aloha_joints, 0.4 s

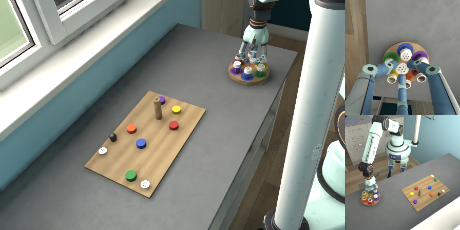R joints 7 46 79 1 48 -31, 577 -69 108, 0 0 -100, 92 40 0, 24, tips 0 -20 146, 17 10 147, -18 10 146. Torso joints 278. Base. Camera -308 482 854, 68 -16 -72, -29 -96 -6
[0.115, 0.806, 1.371, 0.022, 0.831, -0.535, 0.17, 0.000, -0.020, 0.146, 0.017, 0.010, 0.147, -0.018, 0.010, 0.146, 0.278, 0.000, 0.000, 0.000]

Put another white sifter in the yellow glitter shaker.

[0.207, 0.915, 1.157, 0.029, 0.928, -0.664, 0.07, 0.000, -0.016, 0.145, 0.013, 0.006, 0.145, -0.013, 0.008, 0.144, 0.278, 0.000, 0.000, 0.000]
